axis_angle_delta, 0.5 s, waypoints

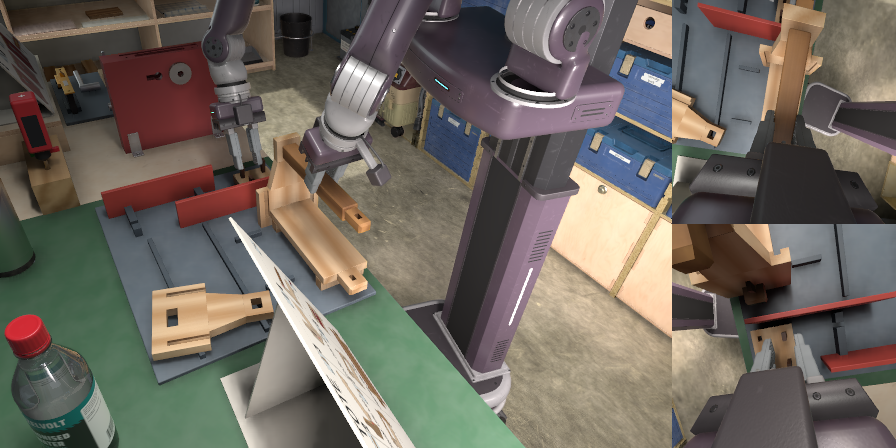R 476 -86 90, -8 36 -93, 98 21 0, 30. L 387 138 175, 9 -41 -91, -97 -23 0, 27. Camera 594 810 656, -26 -73 -63, -95 30 4

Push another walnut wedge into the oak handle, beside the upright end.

right position: 0.0 0.0 -2.4; rotation: -0.05 0.17 0.98 0.5; gripper: 2.4
left position: 0.0 0.0 0.0; rotation: -0.82 -0.07 -0.56 0.1; gripper: 0.0
